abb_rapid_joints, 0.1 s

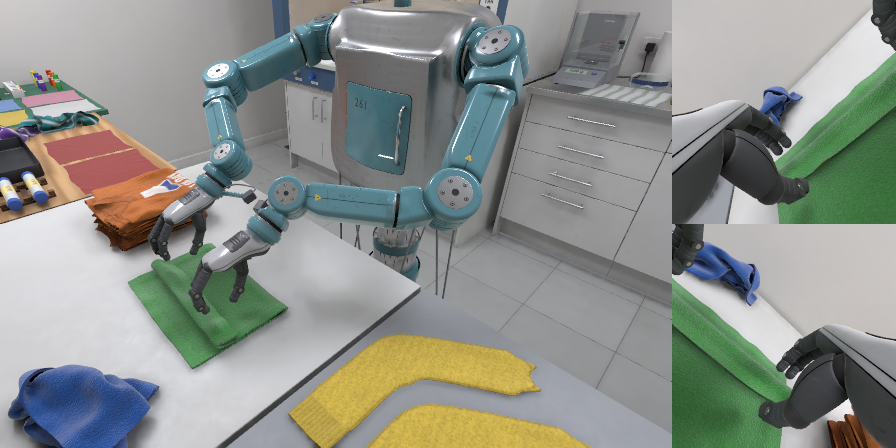R joints 77 25 -100 86 14 -61 93, 616 -108 876, 29 -1 -96, 96 -3 29, 44, tips 15 18 124, 21 76 125, 4 77 125. L joints 53 17 -61 81 3 -60 60, 629 80 876, 29 -1 -96, -96 5 -29, 43, tips 15 -18 124, 21 -76 125, 4 -77 125. Torso joints 331. Base. Camera 829 596 1364, -58 -61 -54, -72 69 0
T_ROB_R: MoveAbsJ [76.9,25.3,-100.3,86.3,14.2,-61.0,93.3], vmax, fine, tool0;
T_ROB_R: g_MoveTo 43.8;
T_ROB_R: Set_thumb [15.4,17.9,124.3];
T_ROB_R: Set_index [21.1,76.2,125.2];
T_ROB_R: Set_middle [4.0,77.2,125.2];
T_ROB_L: MoveAbsJ [52.5,17.4,-61.3,80.6,3.0,-59.9,59.5], vmax, fine, tool0;
T_ROB_L: g_MoveTo 43.3;
T_ROB_L: Set_thumb [15.2,-18.2,124.2];
T_ROB_L: Set_index [20.9,-76.3,125.5];
T_ROB_L: Set_middle [4.1,-76.8,125.4];
Set_torso [330.9];
Set_base [0.0,0.0,0.0];

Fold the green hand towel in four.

T_ROB_R: MoveAbsJ [78.9,28.0,-100.2,90.2,22.6,-61.0,88.4], vmax, fine, tool0;
T_ROB_R: g_MoveTo 44.8;
T_ROB_R: Set_thumb [15.4,16.3,124.3];
T_ROB_R: Set_index [21.2,75.7,125.1];
T_ROB_R: Set_middle [4.0,76.9,125.2];
T_ROB_L: MoveAbsJ [53.5,20.2,-61.2,84.7,11.6,-64.1,54.8], vmax, fine, tool0;
T_ROB_L: g_MoveTo 44.4;
T_ROB_L: Set_thumb [15.3,-16.6,124.2];
T_ROB_L: Set_index [20.9,-75.8,125.5];
T_ROB_L: Set_middle [4.1,-76.5,125.4];
Set_base [-0.2,0.0,0.0];
